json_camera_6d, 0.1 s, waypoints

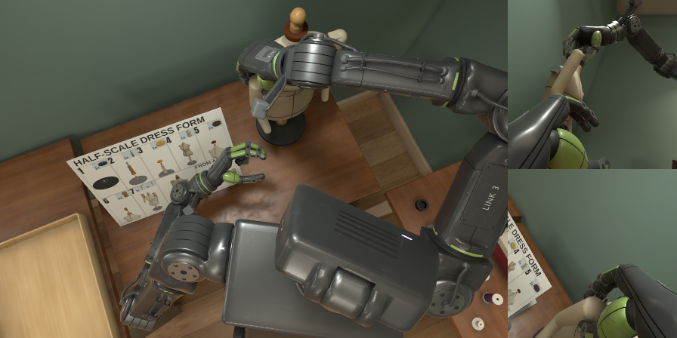R 7 -180 730, 1 19 98, -73 -67 14, 28, tips 15 25 124, 24 67 126, 6 67 125, -10 42 56, -22 41 51. L 16 -8 868, 100 3 3, -4 87 49, 44, tips 15 -17 124, 23 -76 125, 6 -76 125, -10 -40 66, -21 -39 59. Base. Camera 1109, -1 -26 -97
{"right": {"position": [0.007, -0.180, 0.730], "rotation": [-0.685, 0.716, -0.132, -0.728, -0.671, 0.139], "gripper": 0.028, "thumb": [0.015, 0.025, 0.124], "index": [0.024, 0.067, 0.126], "middle": [0.006, 0.067, 0.125], "ring": [-0.010, 0.042, 0.056], "little": [-0.022, 0.041, 0.051]}, "left": {"position": [0.016, -0.008, 0.868], "rotation": [0.011, 0.494, -0.870, -0.036, 0.869, 0.493], "gripper": 0.044, "thumb": [0.015, -0.017, 0.124], "index": [0.023, -0.076, 0.125], "middle": [0.006, -0.076, 0.125], "ring": [-0.010, -0.040, 0.066], "little": [-0.021, -0.039, 0.059]}, "base": [0.000, 0.000, 0.000]}

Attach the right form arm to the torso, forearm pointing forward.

{"right": {"position": [-0.019, -0.214, 0.740], "rotation": [-0.874, 0.477, -0.091, -0.485, -0.853, 0.194], "gripper": 0.013, "thumb": [0.016, 0.036, 0.121], "index": [0.023, 0.061, 0.124], "middle": [0.006, 0.062, 0.123], "ring": [-0.010, 0.041, 0.057], "little": [-0.021, 0.040, 0.052]}, "left": {"position": [0.017, -0.008, 0.868], "rotation": [0.009, 0.493, -0.870, -0.037, 0.870, 0.492], "gripper": 0.045, "thumb": [0.015, -0.017, 0.124], "index": [0.023, -0.076, 0.125], "middle": [0.006, -0.077, 0.126], "ring": [-0.010, -0.040, 0.066], "little": [-0.021, -0.039, 0.060]}, "base": [0.000, 0.000, 0.000]}
